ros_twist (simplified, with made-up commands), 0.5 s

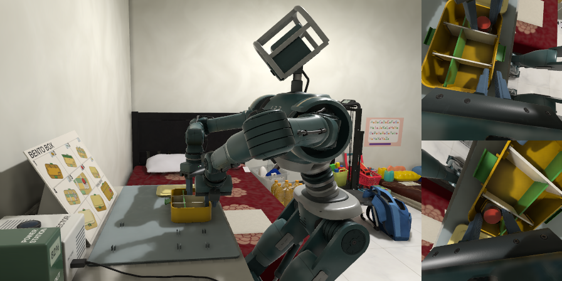R 368 -71 48, 0 0 -100, 70 71 -1, 44. L 325 55 57, 0 -59 -80, -100 0 0, 15. Base. Camera 451 1020 422, -13 -98 -16, -99 12 1

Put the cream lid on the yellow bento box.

right_twist: {linear: {x: 0.001, y: -0.003, z: 0.044}, angular: {x: 0.00, y: 0.00, z: 0.00}}
right_gripper: {position: 0.064}
left_twist: {linear: {x: 0.001, y: -0.001, z: 0.044}, angular: {x: 0.00, y: 0.00, z: -0.02}}
left_gripper: {position: 0.000}
cmd_vel: {linear: {x: 0.000, y: 0.000}, angular: {z: 0.000}}
